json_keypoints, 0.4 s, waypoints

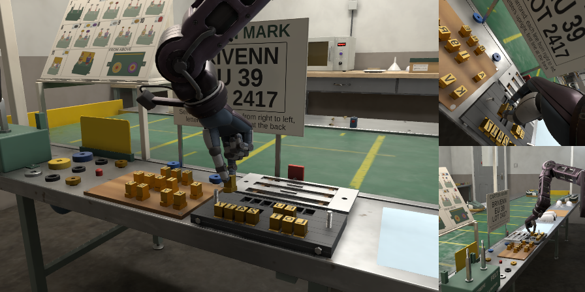R 413 -123 65, -11 -23 -97, 99 1 -11, 4, tips 13 28 105, 13 52 106, 6 38 55, -8 34 49, -18 34 45. Base. Camera -54 -371 242, 84 48 -24, 49 -87 -1
{"arm": {"points": [426.1, -95.9, 180.8, 400.8, -123.5, 66.1, 425.0, -123.4, 63.3], "thumb": [12.6, 27.9, 105.0], "index": [12.8, 51.9, 105.9], "middle": [5.7, 37.6, 55.2], "ring": [-8.4, 34.5, 49.3], "little": [-18.3, 34.3, 44.6]}, "base": [0.0, 0.0, 0.000]}

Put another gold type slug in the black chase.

{"arm": {"points": [432.1, -135.6, 170.8, 406.9, -167.7, 57.5, 426.8, -168.1, 55.0], "thumb": [13.5, 36.8, 102.3], "index": [14.1, 42.5, 103.0], "middle": [5.7, 37.6, 55.1], "ring": [-8.5, 34.1, 49.5], "little": [-17.7, 33.4, 44.4]}, "base": [-0.1, 0.3, 0.000]}
